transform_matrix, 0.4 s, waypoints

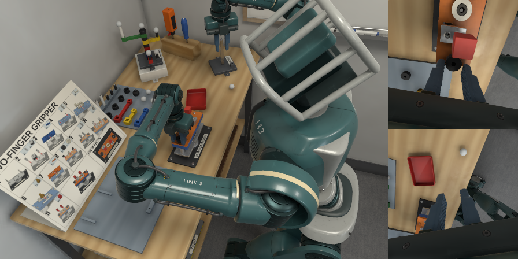R 354 -358 256, 1 0 -100, -86 -50 -1, 24. L 400 2 124, 1 0 -100, -100 8 -1, 28. Base. Camera 37 580 931, 30 -59 -75, -93 -35 -10
right matrix: 0.502 -0.865 0.006 0.354 -0.865 -0.502 -0.001 -0.358 0.004 -0.005 -1.000 0.256; gripper: 0.024
left matrix: -0.080 -0.997 0.013 0.400 -0.997 0.080 -0.002 0.002 0.001 -0.013 -1.000 0.124; gripper: 0.028
base: 0.000 0.000 0.000

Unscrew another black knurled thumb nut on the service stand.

right matrix: 0.502 -0.865 0.007 0.353 -0.865 -0.502 -0.001 -0.358 0.004 -0.005 -1.000 0.256
left matrix: -0.081 -0.997 0.005 0.402 -0.997 0.081 0.002 -0.017 -0.003 -0.005 -1.000 0.124; gripper: 0.027
